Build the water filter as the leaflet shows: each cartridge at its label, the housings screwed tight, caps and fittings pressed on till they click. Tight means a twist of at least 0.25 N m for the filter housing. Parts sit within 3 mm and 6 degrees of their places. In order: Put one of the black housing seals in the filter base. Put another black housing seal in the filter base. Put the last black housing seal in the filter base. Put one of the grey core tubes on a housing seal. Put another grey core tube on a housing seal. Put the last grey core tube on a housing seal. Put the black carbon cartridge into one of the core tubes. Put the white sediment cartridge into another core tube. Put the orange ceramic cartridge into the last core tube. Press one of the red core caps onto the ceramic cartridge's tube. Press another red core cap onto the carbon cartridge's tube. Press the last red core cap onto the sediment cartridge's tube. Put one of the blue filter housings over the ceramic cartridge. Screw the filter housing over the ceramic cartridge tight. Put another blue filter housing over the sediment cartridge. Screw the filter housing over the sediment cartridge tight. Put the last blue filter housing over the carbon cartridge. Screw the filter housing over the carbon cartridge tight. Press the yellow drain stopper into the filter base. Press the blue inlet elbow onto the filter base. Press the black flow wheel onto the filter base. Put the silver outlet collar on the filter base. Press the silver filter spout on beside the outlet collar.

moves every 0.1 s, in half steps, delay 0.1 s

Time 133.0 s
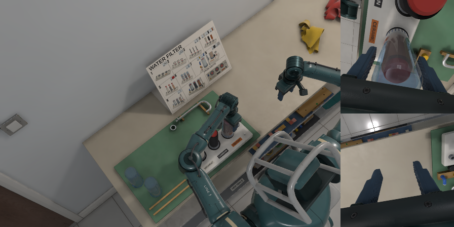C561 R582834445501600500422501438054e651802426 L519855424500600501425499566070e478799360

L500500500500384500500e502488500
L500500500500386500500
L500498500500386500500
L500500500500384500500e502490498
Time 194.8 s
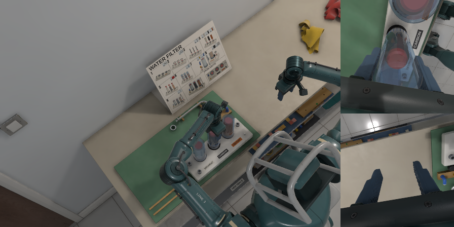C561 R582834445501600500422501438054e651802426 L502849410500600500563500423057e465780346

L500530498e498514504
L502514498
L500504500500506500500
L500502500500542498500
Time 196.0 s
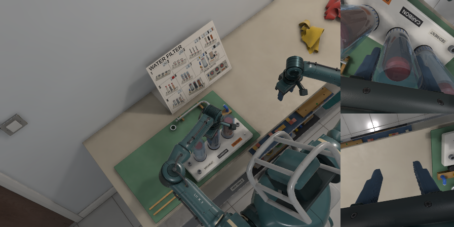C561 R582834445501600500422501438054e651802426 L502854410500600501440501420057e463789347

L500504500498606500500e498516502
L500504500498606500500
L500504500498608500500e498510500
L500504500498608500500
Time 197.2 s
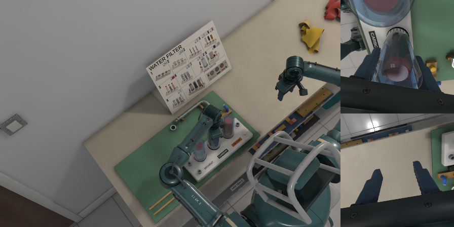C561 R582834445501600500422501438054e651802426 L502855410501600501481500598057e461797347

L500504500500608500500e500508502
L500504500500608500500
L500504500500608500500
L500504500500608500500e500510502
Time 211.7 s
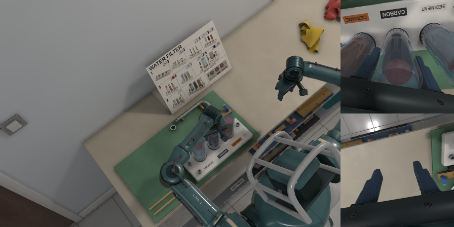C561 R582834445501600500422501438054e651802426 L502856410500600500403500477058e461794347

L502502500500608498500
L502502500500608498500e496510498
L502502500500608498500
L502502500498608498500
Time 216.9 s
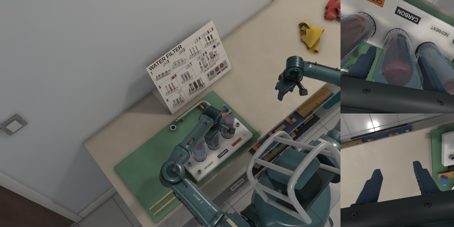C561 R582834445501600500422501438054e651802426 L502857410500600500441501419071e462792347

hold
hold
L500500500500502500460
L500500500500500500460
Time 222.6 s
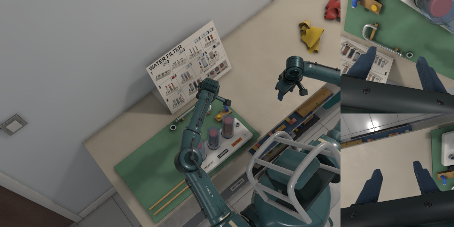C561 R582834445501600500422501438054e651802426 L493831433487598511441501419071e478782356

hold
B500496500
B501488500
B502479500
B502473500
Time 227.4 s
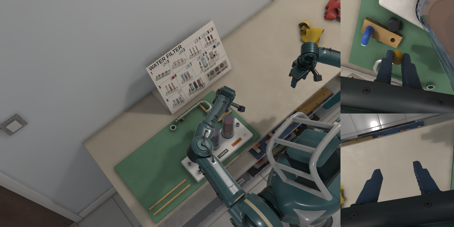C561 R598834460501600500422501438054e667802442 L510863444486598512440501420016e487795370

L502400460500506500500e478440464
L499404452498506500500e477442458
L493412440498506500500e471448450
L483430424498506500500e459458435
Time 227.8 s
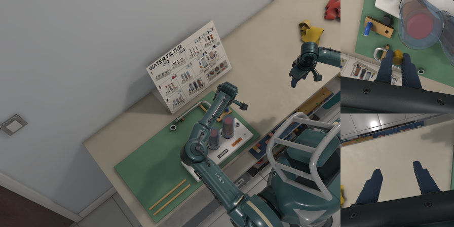C561 R598834460501600500422501438054e667802442 L511842435487598512436501423016e482782363

L475448412498508498500e451468423
L469474404500508498500
L465498400498508500500
L461520402498506500500
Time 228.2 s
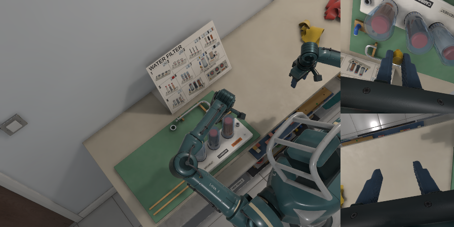C561 R599834460501600500422501438054e667802442 L507831417488598513432502427016e472776347

L459532404498506500500
L457538403498506500500
L457540405498506500500e463526406
L459546408498506500500e469530402
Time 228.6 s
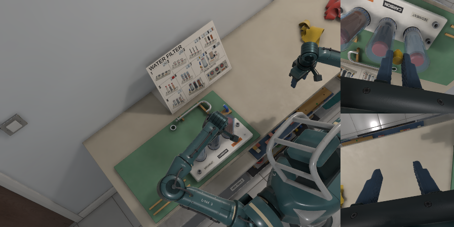C561 R598834460501600500422501438054e667802442 L498836397488598514429501430016e462780328

L459552414500506500500e475538402
L459566428500508500500e481546414
L461580446498508498500
L464592468498506500500
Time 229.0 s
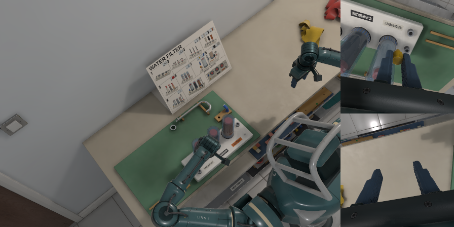C561 R598834460501600500422501438054e667802442 L490847380489598515425501433016e456787308

L470596488500504500500
L480582502500504500500
L488560508
L494532508
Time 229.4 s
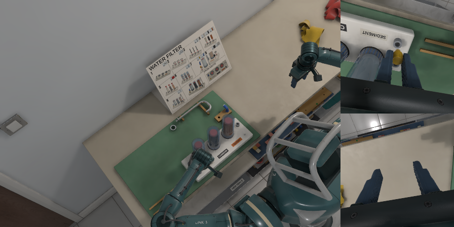C561 R598834460501600500422501438054e667802442 L483866376490598514423501436016e455797303

hold
hold
hold
hold
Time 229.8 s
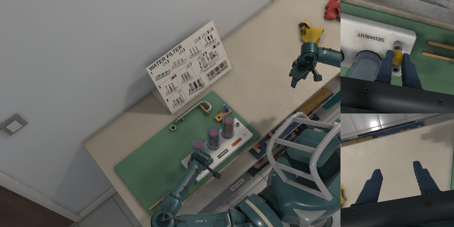C561 R598834460501600500422501438054e667802442 L483870377490598514423501437016e454799304

L500514502500500502500
L500526502e498504508
L500532502e498508508
L500530502502500500500e500508508
L500528500
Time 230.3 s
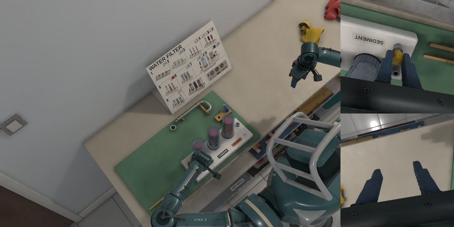C561 R598834460501600500422501438054e667802442 L482874377489598514423500436016e454800306

L500526498
L500526498
hold
hold
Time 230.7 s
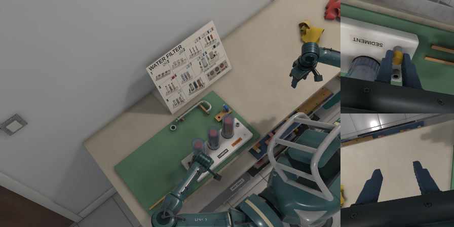C561 R599834460501600500422501438054e667802442 L482875377488598516423501437016e454800306

hold
L500510498
L500498498
L500494498
hold
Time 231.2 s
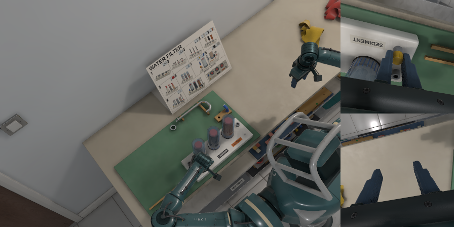C561 R599835460501600500422501438054e667802442 L482875377489598515423501437016e454800306

hold
hold
L500494500498500500514
hold
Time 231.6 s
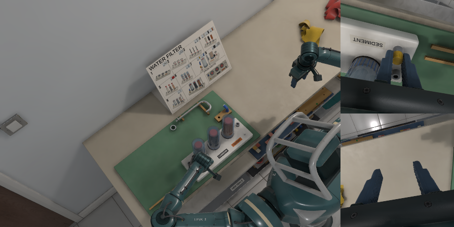C561 R598834460501600500422501438054e667802442 L482875377489598515423501437016e454800306

hold
hold
L500496500
L500474500
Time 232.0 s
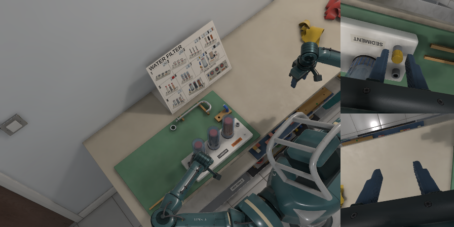C561 R598834460501600500422501438054e667802442 L482874377489598514423500437030e454800306

L500448500502500500500
L500418502506500504500
L498398502508500506500e508460478
L498388506510498508500e510454482
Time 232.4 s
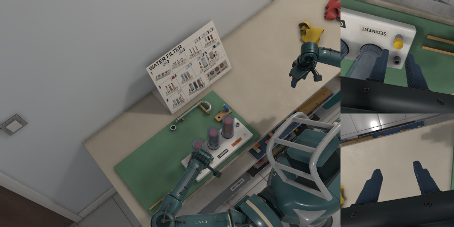C561 R598834460501600500422501438054e667802442 L482862377487598517423501437030e455797303

L502390512510498508500e510456492
L514404536512498510500e508456522
L523424562512498512500e509452560
L535454588512498512500e513456592
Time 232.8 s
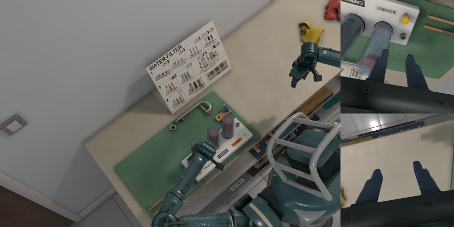C561 R598834460501600500422501438054e667802442 L484840382480595525423501436030e457787302

L543480601512500510500e521466608
L547494605512500508500e527474610
L547496605512500508500
L547496605512500510500
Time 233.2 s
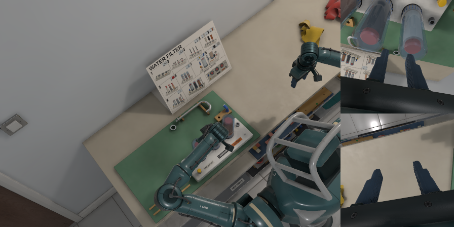C561 R598834460501600500422501438054e667802442 L493835403474591532424501435030e461780323

L547496607512498510500
L547496607512498508500e553494597
L547496605512500508500e559494589
L545496605514500510500e563498583
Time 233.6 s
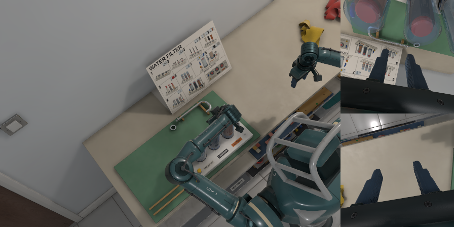C561 R598834460501600500422501438054e667802442 L503835424467586538425500434030e470777345

L545496607514500510500e567506581
L545498607512500510500e573510577
L545502603512500510500
L539526592514500510500
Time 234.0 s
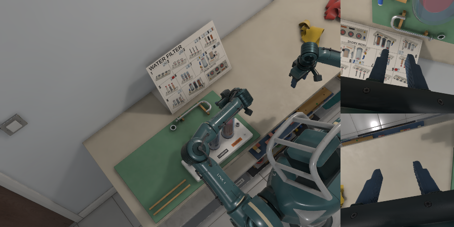C561 R598834460501600500422501438054e667802442 L512834446461581545425500434030e484778362

L531556576516500512500
L517586548514500512500
L506602522512500510500e524550528
L498610506512498508500e514552520
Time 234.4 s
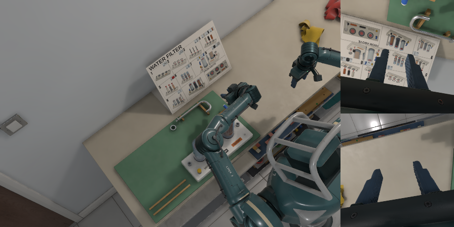C561 R599834460501600500422501438054e667802442 L518846460455573551425500433030e497786374

L498608500512500508500e514552518
L500590498508500506500
L498566500506500504500
L498536500504500502500
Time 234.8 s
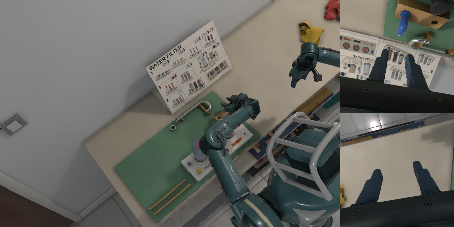C561 R598834460501600500422501438054e667802442 L518866460451567556426501433030e500797378

hold
hold
hold
L500520500500502500495e496520500
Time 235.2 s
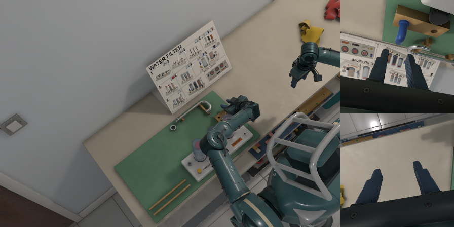C561 R598834460501600500422501438054e667802442 L517870460450566556426502433030e500800379

L500542502498504502500e494546500
L500554502498506502500
L500548502500506500500
L502532500
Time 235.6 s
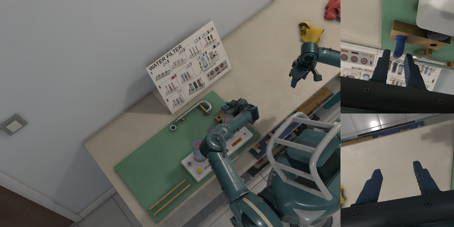C561 R598834460501600500422501438054e667802442 L517878460451566557424500435025e500807379

hold
hold
hold
L500498500500500500475
hold
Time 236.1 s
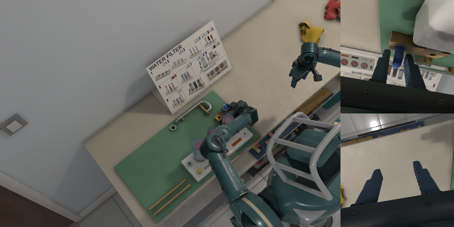C561 R598834460501600500422501438054e667802442 L518880460452566558423501436025e500810379

hold
hold
hold
hold
L500488500
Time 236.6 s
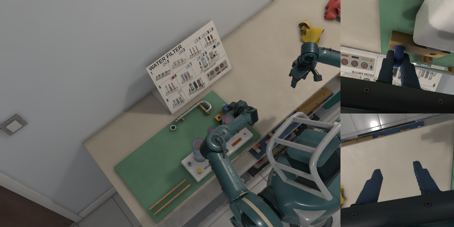C561 R598834460501600500422501438054e667802442 L518880460452566558423501436013e500809379

L500464500
L498432500e490456496
L498406500e488438492
L496392496e484430486
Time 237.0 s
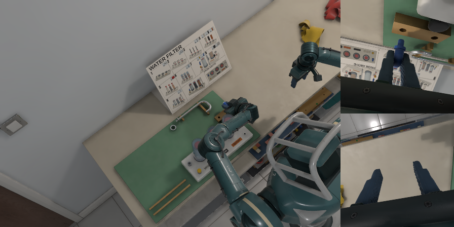C561 R598834460501600500422501438054e667802442 L517871460452566558423501436013e498805378

L492390490e480432480
L484392478e472434472
L474398464e460434460
L463410450
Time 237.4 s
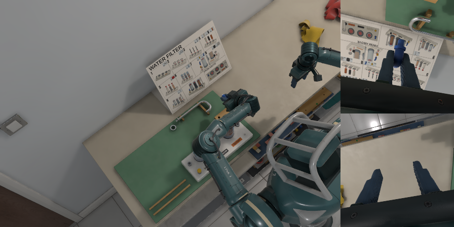C561 R599834460501600500422501438054e667802442 L515848457452566558423501436013e494791374

L453424435
L445442425500500502500
L439458415e437464421
L437472411e437470413
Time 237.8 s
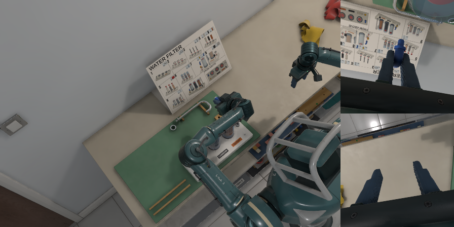C561 R598834460501600500422501438054e667802442 L506833443452565559422501437013e482780361

L435480409500498500500e439480407
L433484407e441490401
L433486407e445496393
L435488407e451502389
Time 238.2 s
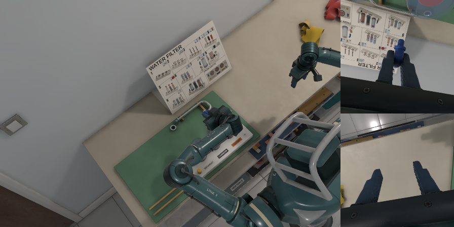C561 R598834460501600500422501438054e667802442 L493828424452565559423501437013e470775342

L435490407500500500500e457510381
L435500407e463522378
L435516407e469538376
L441540415e477550388
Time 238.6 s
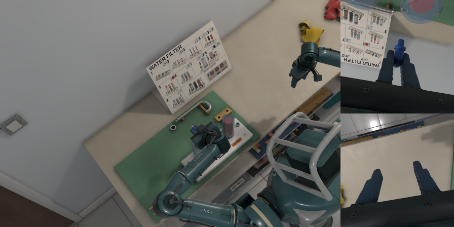C561 R598834460501600500422501438054e667802442 L479827405452564560422501437013e461777317

L451564429e483558408
L465586448500500500500e489562438
L478602466e488560468
L488610482e488554496
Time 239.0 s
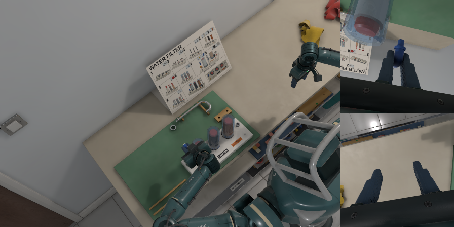C561 R598834460501600500422501438054e667802442 L470841391452564560423501437013e457789298

L496610492e488548514
L500600496
L502580498e494548518
L500550500e496540506
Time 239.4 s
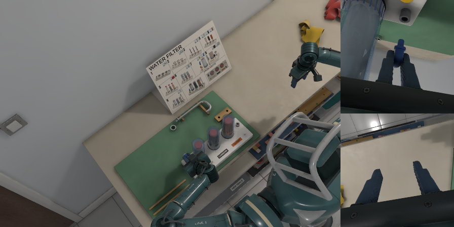C561 R598834460501600500422501438054e667802442 L469863390452564560423501437013e455799299

L500522500e498518500
hold
hold
hold
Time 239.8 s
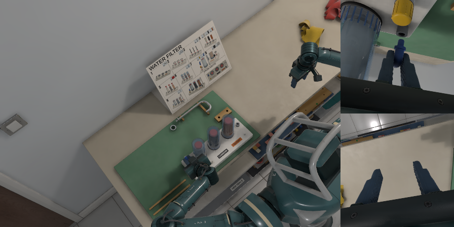C561 R599834460501600500422501438054e667802442 L469867390452564560423501437013e454804300

L500514502502502502500
L500528504
L500534502
L500532500
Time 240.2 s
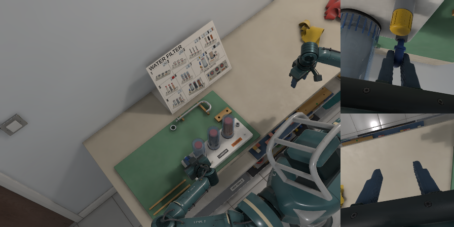C561 R598834460501600500422501438054e667802442 L469871390452563561422501437013e454806301

L500528498
L500530498
L500532498
hold
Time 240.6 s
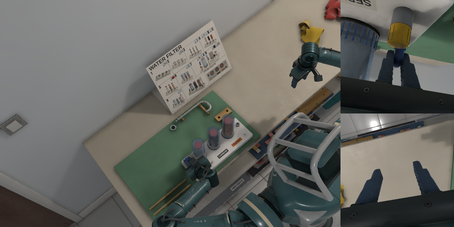C561 R599834460501600500422501438054e667802442 L469873390451561562422501437013e454808302

hold
L502512498
L502498498
L502494498e498488500
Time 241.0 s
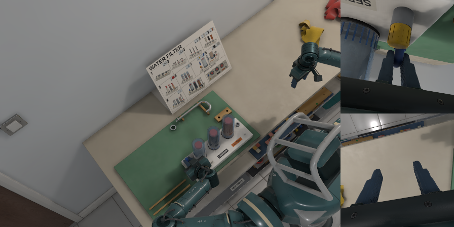C561 R599835460501600500422501438054e667802442 L469873390451562562422501437013e454809302

Le500488502
hold
hold
L502494500500500500512
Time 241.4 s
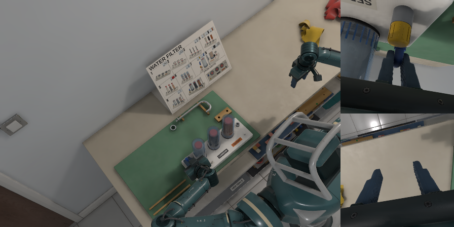C561 R598834460501600500422501438054e667802442 L469873390452563561422501437013e454807302

hold
hold
L498502498
L498498498
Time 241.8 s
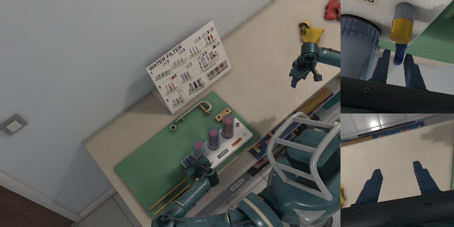C561 R599834460501600500422501438054e667802442 L469872390452563561422501437025e454807302

L500474498
L500446500
L500418500494500496500
L500402500490500492500e508442478
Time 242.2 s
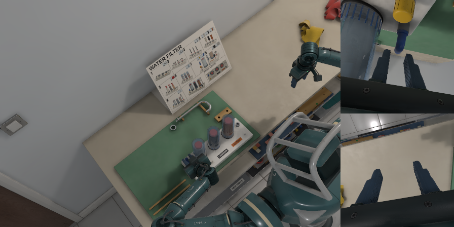C561 R598834460501600500422501438054e667802442 L469864390452563561422501437025e454805300

L502392502488500490500e510434482
L506390504486500490500
L514394514484500488500
L526402528482500486500
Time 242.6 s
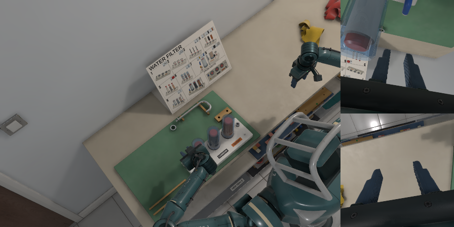C561 R598834460501600500422501438054e667802442 L470842390457572555422501437025e456793296

L543424551478498484500
L557448567476498484500e521432608
L567478579478500484500e529446620
L571502583480500484500e533466622
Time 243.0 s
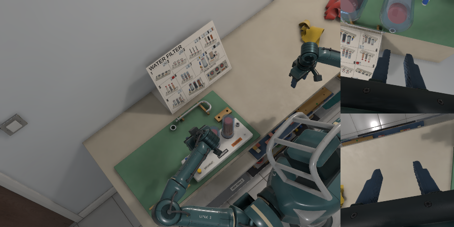C561 R598834460501600500422501438054e667802442 L479827402466584543422500437025e459779311

L573520583482500484500e537486620
L571528585484500486500e541500616
L569532585486500488500e547510611
L569534583486500488500e551516605
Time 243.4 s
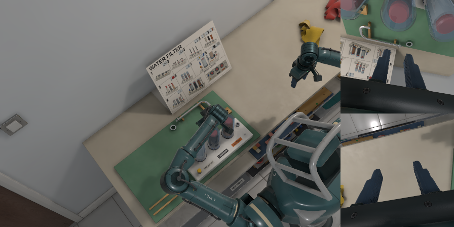C561 R598834460501600500422501438054e667802442 L494831419475592531422500437025e467775336

L567542579484500486500e555528601
L563554575482500484500e557540595
L557570567482500486500
L549582559484500486500
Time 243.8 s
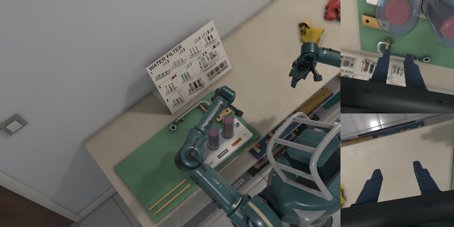C561 R598834460501600500422501438054e667802442 L508841435485597519423501437025e478780357

L539594544486500488500
L528604532486500488500
L518612518488500490500e530570534
L510610508488500490500e524568524
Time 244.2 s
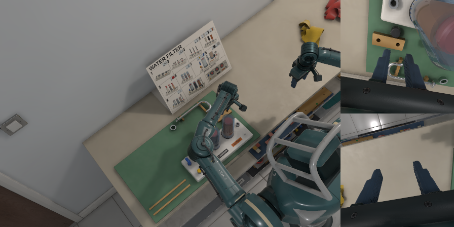C561 R598834460501600500422501438054e667802442 L516861444495600507423500437025e488794371

L504592500490502492500e516558514
L502568498494500494500e508546508
L500536498498500498500e504522504
hold
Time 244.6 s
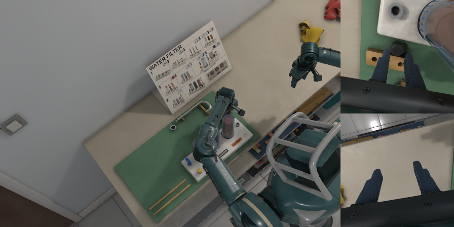C561 R598834460501600500422501438054e667802442 L517878444500600501423501437025e492806375

L498500500500500500500
hold
hold
L500500500500500500513
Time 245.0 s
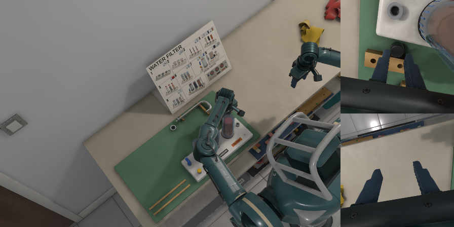C561 R598834460501600500422501438054e667802442 L517878444500600501423501437025e493807375

hold
hold
hold
L500502500
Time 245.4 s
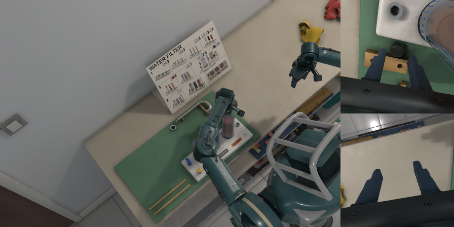C561 R598834460501600500422501438054e667802442 L517878444500600501423501437038e493807375

L500516500
L500530500
L500538498
L500534500
